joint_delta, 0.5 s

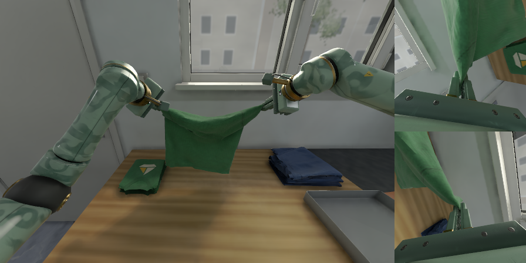R joints 120 48 -86 91 -128 75 -64, 670 -253 388, 80 14 -58, 59 -7 80, 4. L joints 85 19 -35 94 66 -110 121, 677 145 387, 86 -14 -48, -30 62 -72, 6. Torso joints 287. Base. Head 0 25. Camera 179 0 515, 91 0 -42, 0 -100 0

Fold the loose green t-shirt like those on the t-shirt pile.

R439465503379522420446499 L495456472373416624417501 B500500500
